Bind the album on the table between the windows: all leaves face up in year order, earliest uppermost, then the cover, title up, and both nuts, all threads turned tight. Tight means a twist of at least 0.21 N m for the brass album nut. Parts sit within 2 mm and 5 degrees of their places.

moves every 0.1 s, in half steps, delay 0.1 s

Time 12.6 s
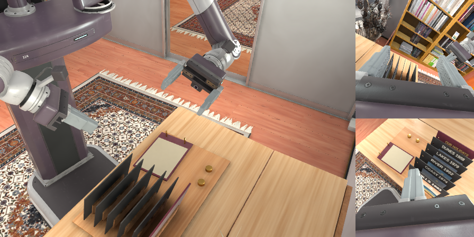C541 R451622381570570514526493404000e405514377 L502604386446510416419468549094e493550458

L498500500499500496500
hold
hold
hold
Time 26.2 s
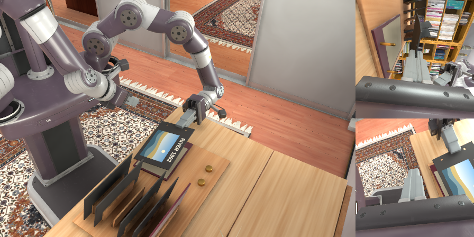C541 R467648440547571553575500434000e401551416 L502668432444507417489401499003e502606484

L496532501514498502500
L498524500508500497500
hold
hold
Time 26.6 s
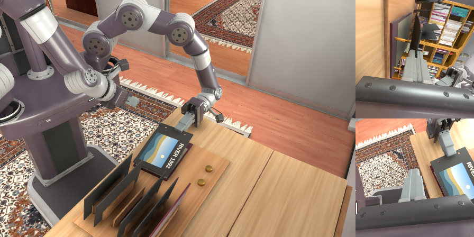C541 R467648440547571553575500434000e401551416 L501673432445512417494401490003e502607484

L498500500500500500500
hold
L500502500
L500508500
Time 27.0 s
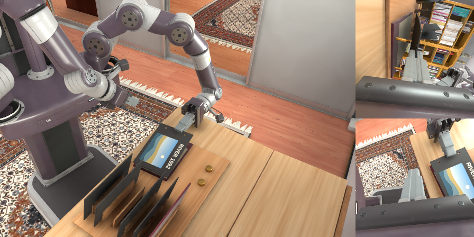C541 R467648440547571553575500434000e401551416 L501673432445512418494401489003e502607484

L500516498500502500500
L500518498506502497500
L500516498513500494500
L498514500515500490500
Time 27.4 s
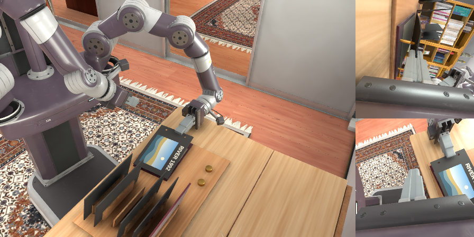C541 R467648440547571553575500434000e401551416 L502676432444513418494401488003e503609483

L498516500517500490500
L498520500519500491500
L500514500515500492500
hold
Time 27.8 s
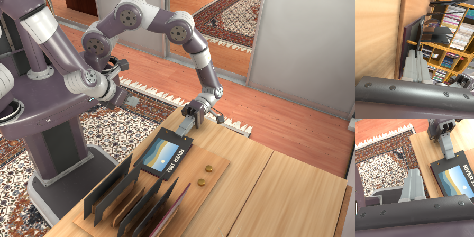C541 R467648440547571553575500434000e402551416 L502678432445526420488404477003e501605483

L498508500504500499500
hold
hold
L500502500502500500510
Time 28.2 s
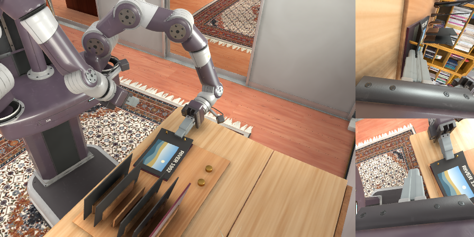C541 R467648440547571553575500434000e401551416 L502679432446530421486405473003e501603482

L500502500502500500507
hold
hold
hold
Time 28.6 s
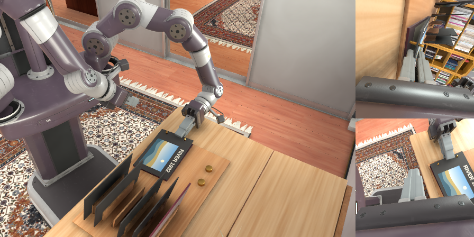C541 R467648440547571553575500434000e401551416 L502679432446530422486405473009e501603482

L501500506
L506500515
L513498524
L514492528498500500500
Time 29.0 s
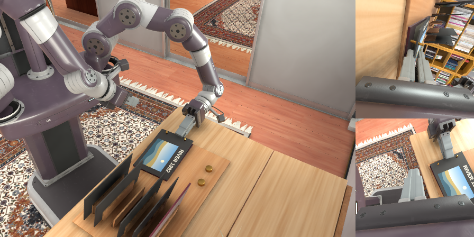C541 R467648440547571553575500434000e401551416 L503679434446531422486405473009e501603483

L506472519494500503500
L495456503489500505500
L488464486491500505500
L485482478
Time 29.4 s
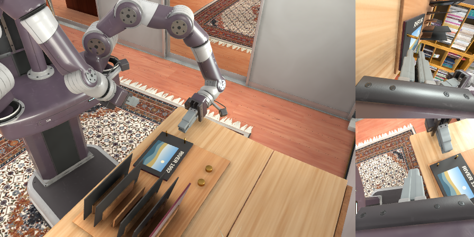C541 R467648440547571553575500434000e401551416 L504674437446526420488404476009e501601486

L488494482498502502500
hold
hold
hold
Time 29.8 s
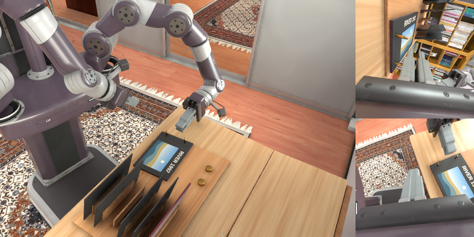C541 R467648440547571553575500434000e401551416 L502671434445524420489403479009e500600484

L499494494495500493516
L500486484489502488500
L503474474484504482500
L506468469479504475500
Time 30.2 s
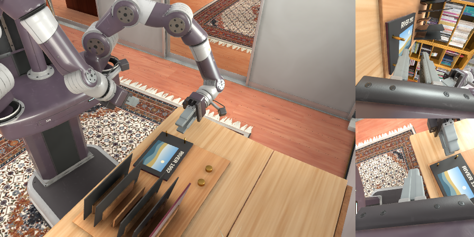C541 R467648440547571553575500434000e401551416 L503669433445523420485403482025e500599484

L507464465478504471500
L507462463476506470500
L505464460476506470500
L506468458475506472500
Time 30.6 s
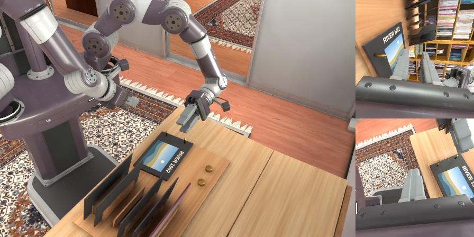C541 R467648440547571553575500434000e401551416 L504662425446522418465406498025e498595480

L504478452475506472500
L503488448475506472500
L502498442476504470500
L500504437474504470500
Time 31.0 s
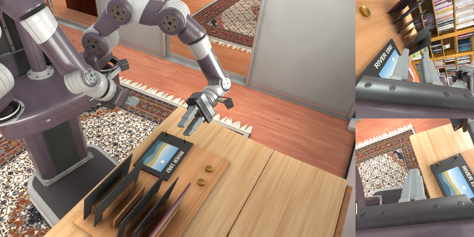C541 R467648440547571553575500434000e401551416 L506657415446518418447417516025e496594474

L499506435476504470500
L501506434476504470500
L501508434475504472500
L501508436475506472500
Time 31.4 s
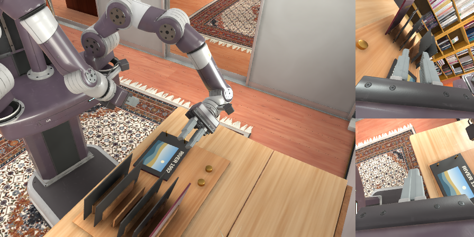C541 R467648440547571553575500434000e401551416 L506657402447515417432434532025e496598467

L499508435476504470500
L497510433476504470500
L487522432477504473500
L475534432481504477500
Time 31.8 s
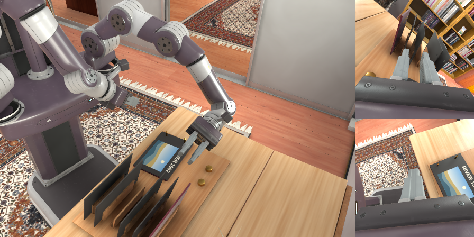C541 R467648440547571553575500434000e401551416 L506659388446512417422457545025e495605459

L473536446488502484500
L479528465493500491500
L488516482497498495500
hold
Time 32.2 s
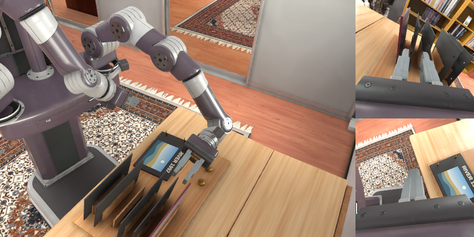C541 R467648440547571553575500434000e401551416 L502665376445510417419472551025e493613452

hold
hold
L490502486
L482502471
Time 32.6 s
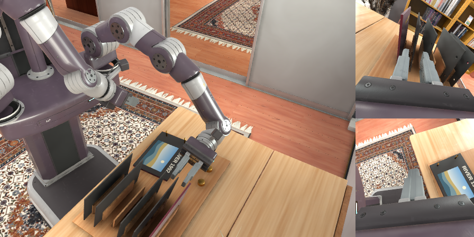C541 R467648440547571553575500434000e401551416 L501665375445510417418472550025e492614451

L477502465500502498500
L480502467
L487502480
hold
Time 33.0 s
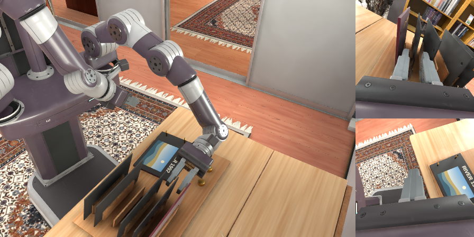C541 R467648440547571553575500434000e401551416 L498665369445510417418473551025e490614447

hold
L498500500498500500475
L498502500
L498502500500500500500
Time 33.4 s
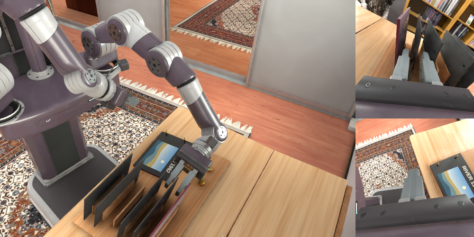C541 R467648440547571553575500434000e401551416 L497665368445510417418473551016e490615447

hold
L500502500
hold
hold
L509488507
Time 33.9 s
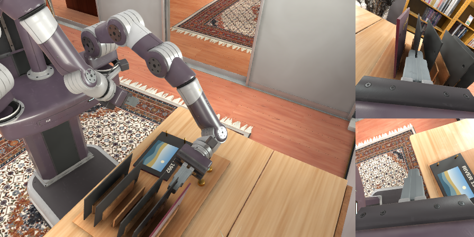C541 R467648440547571553575500434000e401551416 L497665368445510417419473551003e490615447

L520474519
L533460537
L545458555
L553470572
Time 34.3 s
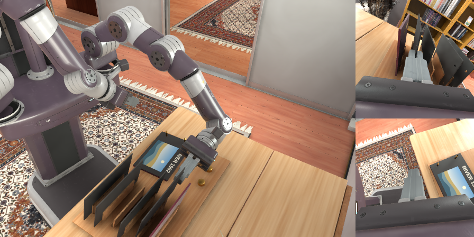C541 R467648440547571553575500434000e401551416 L502659374445510417418473551003e491611450

L555484582
L555490586
L555492586
L557492586
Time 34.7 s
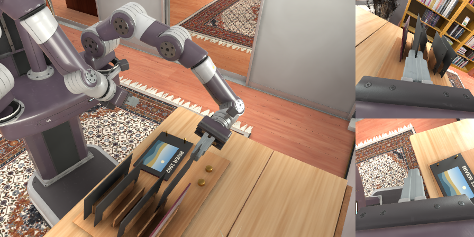C541 R467648440547571553575500434000e401551416 L514655391445510417418473551003e497608460

L553492586
L536498576505500509500
L518504561510500517500
L498510544515498524500
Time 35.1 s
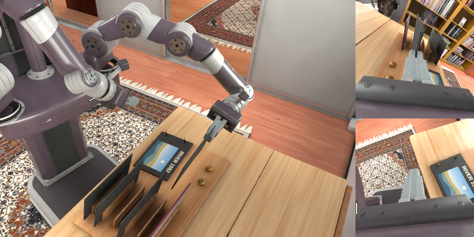C541 R467648440547571553575500434000e401551416 L523654408445510417419468550003e502610470

L482514530520498529500
L474516525520498531500
L475518523520498531500
L475516523520498531500
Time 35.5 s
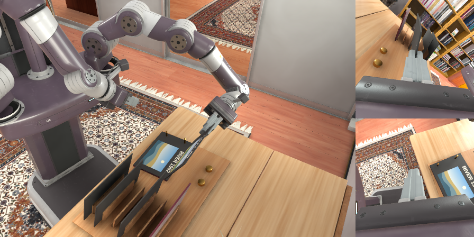C541 R467648440547571553575500434000e401551416 L520657414444509417428446543003e503609474

L475516523522498531500
L474516525522498531500
L474516525520498529500
L475516523520498529500
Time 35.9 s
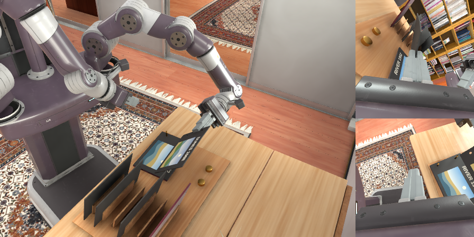C541 R467648440547571553575500434000e401551416 L515661419444509418442425531003e502607476

L475516523520498531500
L475516523520498531500
L475516523520498531500
L475516523520498531500
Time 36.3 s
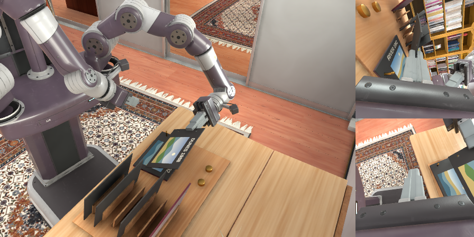C541 R467648440547571553575500434000e401551416 L510664424444508418460410518003e502607479

L474516525520498531500
L475516523520498531500
L477516523520498529500
L477518521521498527500
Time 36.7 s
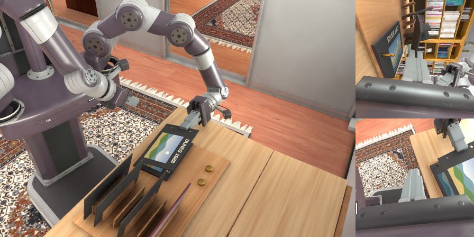C541 R467648440547571553575500434000e401551416 L505667429444507418482402504003e502607482

L479522517519498523500
L486528510516500512500
L493534505512500502500
L498524502506500497500
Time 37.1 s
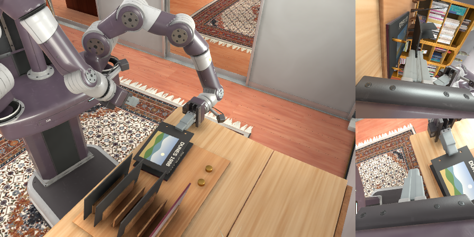C541 R467648440547571553575500434000e401551416 L502672432444510418496400491003e502608484

hold
hold
hold
hold
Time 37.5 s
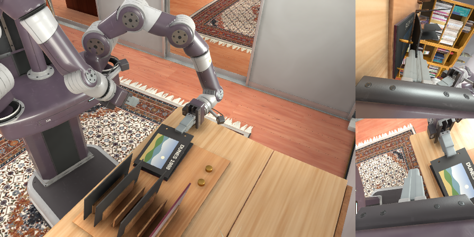C541 R467648440547571553575500434000e401551416 L502674432444512418495401489003e502609484

hold
L498500498
hold
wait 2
L498508500
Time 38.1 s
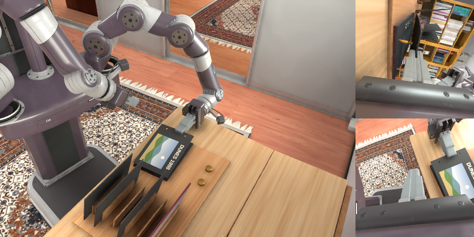C541 R467648440547571553575500434000e401551416 L502674432444512418495401489003e502609483

L498512498502500498500
L498514498507500495500
L498512500511498493500
L498512502515500492500
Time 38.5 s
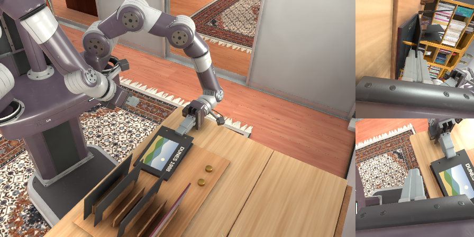C541 R467648440547571553575500434000e401551416 L502676432444515418493401486003e502609483

L500514502515500492500
L498512500513500492500
L498508498509500493500
L498506498506500497500
